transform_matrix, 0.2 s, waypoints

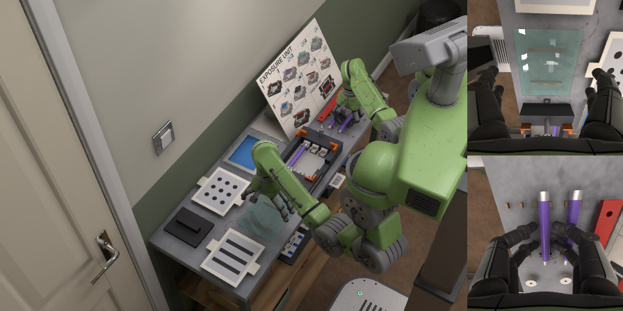R 424 -448 15, 0 0 -100, 100 0 0, 22, tips 18 -19 146, 18 19 147, -18 19 146, -18 -19 147. L 446 89 89, 0 0 -100, 100 0 0, 126, tips 18 82 142, 18 -81 143, -18 -81 143, -18 81 143. Base. Camera -134 942 1562, 41 -50 -76, -82 -56 -7
right matrix: 0.004 1.000 0.002 0.424 1.000 -0.004 0.000 -0.448 0.000 0.002 -1.000 0.015; gripper: 0.022; thumb: 0.018 -0.019 0.146; index: 0.018 0.019 0.147; middle: -0.018 0.019 0.146; ring: -0.018 -0.019 0.147
left matrix: 0.001 1.000 0.002 0.446 1.000 -0.001 0.003 0.089 0.003 0.002 -1.000 0.089; gripper: 0.126; thumb: 0.018 0.082 0.142; index: 0.018 -0.081 0.143; middle: -0.018 -0.081 0.143; ring: -0.018 0.081 0.143
base: 0.000 0.000 0.000

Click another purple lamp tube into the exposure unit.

right matrix: 0.004 1.000 0.001 0.424 1.000 -0.004 0.000 -0.447 0.000 0.001 -1.000 0.014; gripper: 0.013; thumb: 0.019 -0.015 0.146; index: 0.018 0.014 0.147; middle: -0.018 0.014 0.146; ring: -0.018 -0.014 0.147
left thumb: 0.018 0.081 0.143; ring: -0.018 0.080 0.143
